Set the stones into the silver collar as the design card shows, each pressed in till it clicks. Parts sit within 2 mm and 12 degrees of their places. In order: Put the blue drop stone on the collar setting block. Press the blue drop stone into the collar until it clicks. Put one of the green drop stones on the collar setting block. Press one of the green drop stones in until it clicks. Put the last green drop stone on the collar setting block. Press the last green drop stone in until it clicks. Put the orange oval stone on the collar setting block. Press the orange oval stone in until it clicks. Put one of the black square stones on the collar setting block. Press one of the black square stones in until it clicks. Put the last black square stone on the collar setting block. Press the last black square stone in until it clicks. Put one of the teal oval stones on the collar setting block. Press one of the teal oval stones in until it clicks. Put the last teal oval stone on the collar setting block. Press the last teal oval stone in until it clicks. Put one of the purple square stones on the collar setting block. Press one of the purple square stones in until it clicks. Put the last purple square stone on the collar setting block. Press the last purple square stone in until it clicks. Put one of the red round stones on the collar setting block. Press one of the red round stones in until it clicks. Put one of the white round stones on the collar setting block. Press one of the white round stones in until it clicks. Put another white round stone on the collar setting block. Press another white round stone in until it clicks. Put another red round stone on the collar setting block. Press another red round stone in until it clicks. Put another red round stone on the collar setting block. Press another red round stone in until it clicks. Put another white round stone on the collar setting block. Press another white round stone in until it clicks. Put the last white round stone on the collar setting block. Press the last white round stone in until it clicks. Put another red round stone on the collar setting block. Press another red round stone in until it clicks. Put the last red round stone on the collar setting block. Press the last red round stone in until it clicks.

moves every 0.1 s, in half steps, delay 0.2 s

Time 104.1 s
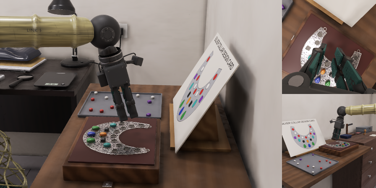C521 R495604504523597509539499408025e368545465

R536516626503430500500e577518544
R536522623501430498500e579522548
R532530618501432498500e578524553
R529536611501432498500e577532554
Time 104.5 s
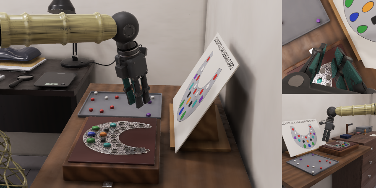C521 R502606528517597519575500434025e384548474

R525544598501430498500
R517546577503434500500
R509546552502444501500
R503542532500456500500e531534523
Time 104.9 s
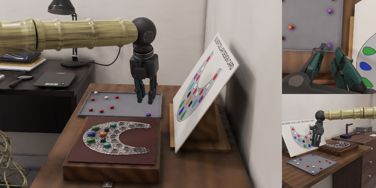C521 R509614550505597525598500480025e399554486

R500532517501472498500
R498522506501486498500
R499508502
hold
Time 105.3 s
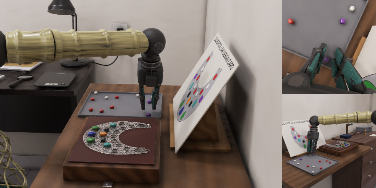C521 R509623556498597526600500509025e404560489

hold
hold
R500500500
hold
R500500500
